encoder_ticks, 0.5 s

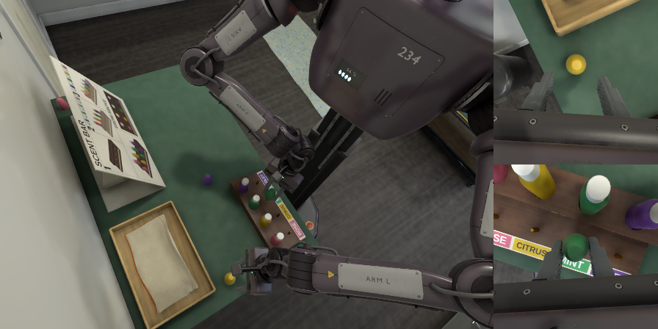R joints 39 28 -109 111 -34 -74 135, 228 -30 69, 34 3 -94, 9 -100 0, 32. L joints 69 29 -113 84 -34 -18 92, 489 68 76, 24 -24 -94, -72 -70 0, 56. Torso joints 913. Base. Camera 638 52 909, -45 -22 -87, -66 74 15
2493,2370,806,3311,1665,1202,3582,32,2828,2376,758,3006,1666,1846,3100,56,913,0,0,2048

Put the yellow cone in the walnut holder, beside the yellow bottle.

2523,2353,756,3297,1706,1209,3589,22,2813,2357,760,2968,1673,1863,3091,56,913,0,0,2048
